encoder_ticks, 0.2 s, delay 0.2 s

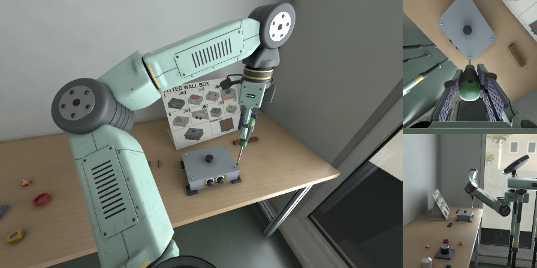R joints -24 121 62 101 53 107 -140, 539 -242 244, 0 0 -100, 76 -65 0, 30. Torso joints 598. Base. Head -16 37. Camera 239 -23 491, 77 -21 -61, -27 -96 0
1770,3419,2756,3201,2648,3266,452,30,598,0,0,2048,1870,2473

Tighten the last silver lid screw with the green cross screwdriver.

1779,3382,2749,3217,2675,3277,539,0,597,0,0,2048,1871,2473
